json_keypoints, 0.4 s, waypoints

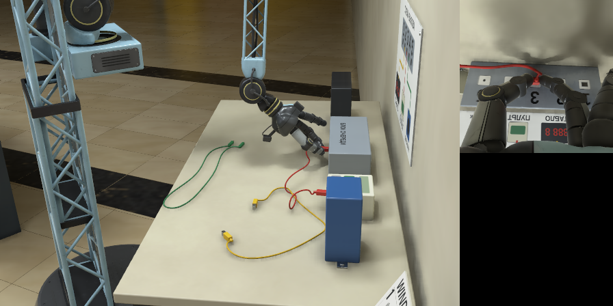R 648 -331 832, 62 -39 -68, 54 84 0, 9, tips 0 -17 175, 30 125 157, 0 15 177, -30 126 156. Base. Camera -225 -1783 1579, 34 85 -41, 92 -39 -5
{"arm": {"points": [574.4, -283.7, 913.8, 640.7, -343.0, 832.0, 656.2, -318.7, 832.1], "thumb": [0.0, -17.3, 175.0], "index": [30.3, 124.6, 157.1], "middle": [0.0, 14.8, 177.3], "ring": [-30.3, 125.6, 155.9]}, "base": [0.0, 0.0, 0.000]}

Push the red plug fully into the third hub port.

{"arm": {"points": [580.1, -290.4, 913.5, 648.8, -346.5, 832.0, 659.7, -329.7, 832.1], "thumb": [0.0, 9.6, 161.3], "index": [30.3, 127.8, 153.8], "middle": [0.0, -23.7, 154.4], "ring": [-30.3, 125.9, 155.6]}}
